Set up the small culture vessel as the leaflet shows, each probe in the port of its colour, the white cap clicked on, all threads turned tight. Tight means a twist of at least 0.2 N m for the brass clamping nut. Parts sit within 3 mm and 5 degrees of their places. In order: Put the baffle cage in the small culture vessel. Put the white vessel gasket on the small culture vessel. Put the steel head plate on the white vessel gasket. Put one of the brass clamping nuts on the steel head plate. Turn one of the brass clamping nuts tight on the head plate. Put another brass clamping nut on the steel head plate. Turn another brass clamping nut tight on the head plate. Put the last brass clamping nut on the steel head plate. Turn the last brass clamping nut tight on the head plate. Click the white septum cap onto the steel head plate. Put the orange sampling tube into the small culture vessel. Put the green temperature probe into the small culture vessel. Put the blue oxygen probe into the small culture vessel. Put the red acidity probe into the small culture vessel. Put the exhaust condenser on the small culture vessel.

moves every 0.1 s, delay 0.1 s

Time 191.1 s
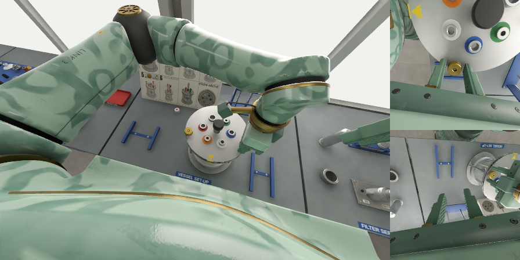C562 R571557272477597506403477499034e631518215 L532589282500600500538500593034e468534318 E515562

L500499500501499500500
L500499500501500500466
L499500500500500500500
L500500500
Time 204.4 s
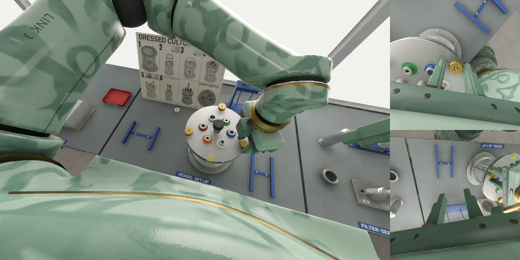C562 R571558272477597506403477499034e631518215 L532589282500600500522500402034e469516315 E515562

L499500499500446500500
L500500500500446500500
L500500500500446501500
L500500500501446501500
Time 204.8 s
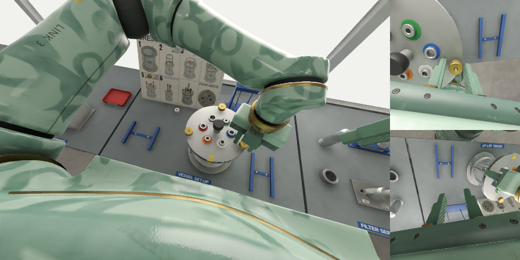C562 R571558272477597506403477499034e631518215 L532589283500600500592500460034e468522317 E515562

L499500499501446501500
L499499499500446500500
L500500500500447500500
L500500500500447500500e499517502
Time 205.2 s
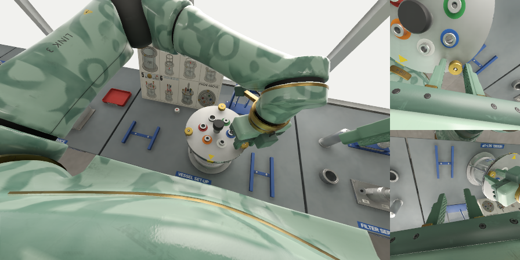C562 R571558272477597506403477499034e631518215 L532589282500600500595500532034e468525317 E515562

L500500499501446500500
L499500499501446501500
L500500500500459501500
L500500500500481500500
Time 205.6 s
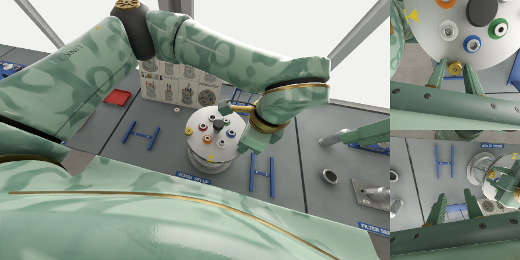C562 R571557272477597506403477499034e631518215 L532589282500600500543500590034e468532318 E515562

L500500499500495500500
hold
L499499500500501500466
hold
